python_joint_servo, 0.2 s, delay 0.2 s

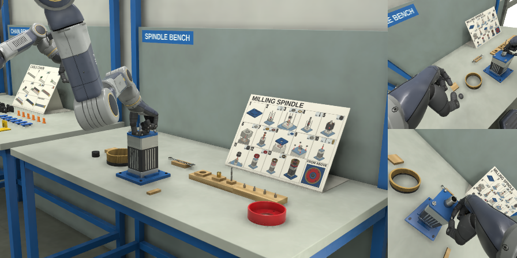R joints 27 18 -69 88 -5 -64 38, 481 -33 1010, 0 0 -100, 99 14 0, 1, tips 18 35 106, 18 58 108, 7 43 74, -10 41 66, -21 39 59. L joints 76 38 -52 88 66 -86 -21, 462 352 1152, -8 -33 -94, -97 25 -1, 8, tips 18 -30 106, 18 -64 108, 6 -43 74, -10 -40 66, -21 -39 59. Torso joints 842. Base. Camera -478 -1222 1382, 70 68 -22, 70 -71 1
right.servo_j([0.477, 0.318, -1.199, 1.529, -0.088, -1.109, 0.666])
right.gripper.move(0.001)
right.move_thumb(0.018, 0.035, 0.106)
right.move_index(0.018, 0.058, 0.108)
right.move_middle(0.007, 0.043, 0.074)
right.move_ring(-0.010, 0.041, 0.066)
right.move_little(-0.021, 0.039, 0.059)
left.servo_j([1.329, 0.667, -0.912, 1.542, 1.144, -1.498, -0.372])
left.gripper.move(0.008)
left.move_thumb(0.018, -0.030, 0.106)
left.move_index(0.018, -0.064, 0.108)
left.move_middle(0.006, -0.043, 0.074)
left.move_ring(-0.010, -0.040, 0.066)
left.move_little(-0.021, -0.039, 0.059)
torso.move(0.842)
base.move(0.000, 0.000, 0.000)

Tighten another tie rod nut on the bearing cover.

right.servo_j([0.254, 0.350, -1.095, 1.469, -0.256, -1.309, 1.106])
right.move_thumb(0.019, 0.039, 0.105)
right.move_index(0.020, 0.051, 0.105)
right.move_middle(0.007, 0.043, 0.069)
right.move_ring(-0.010, 0.041, 0.061)
right.move_little(-0.021, 0.040, 0.056)
left.gripper.move(0.009)
left.move_thumb(0.018, -0.031, 0.107)
left.move_index(0.017, -0.064, 0.108)
left.move_middle(0.006, -0.044, 0.074)
left.move_ring(-0.010, -0.040, 0.065)
